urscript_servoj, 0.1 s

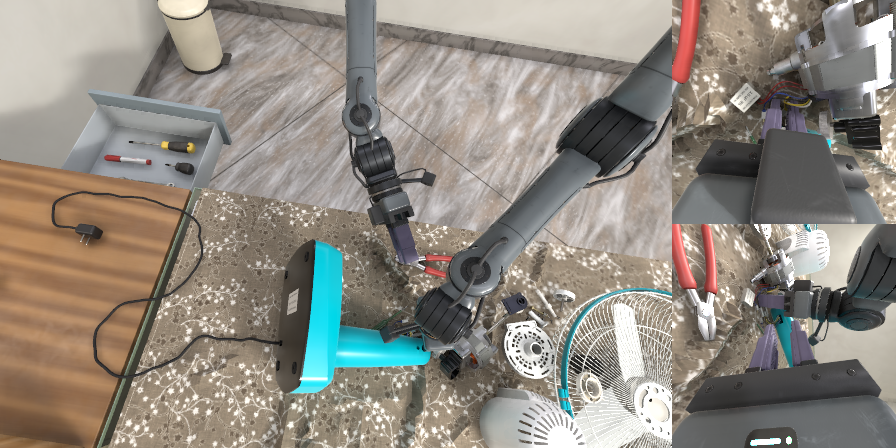R joints -43 -7 -8 99 -19 6 74, 285 -42 870, 84 41 -36, 37 7 93, 22. L joints 16 -5 -44 57 7 -82 134, 408 31 767, -3 22 -97, 99 14 0, 12. Torso joints 584. Base. Camera 506 -211 1476, -41 3 -91, -8 99 7
servoj([-0.7567, -0.1284, -0.1413, 1.7286, -0.3278, 0.1114, 1.2837]) # right
rq_move(195) # right
servoj([0.2766, -0.0909, -0.7653, 0.9906, 0.1299, -1.4294, 2.3331]) # left
rq_move(222) # left
set_torso([0.584])
set_base([0.000, 0.000, 0.0000])

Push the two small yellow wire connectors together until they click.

servoj([-0.7579, -0.1274, -0.1407, 1.7296, -0.3285, 0.1113, 1.2844]) # right
servoj([0.2858, -0.1208, -0.7595, 0.9527, 0.1798, -1.4369, 2.3810]) # left
set_base([0.000, 0.000, 0.0002])
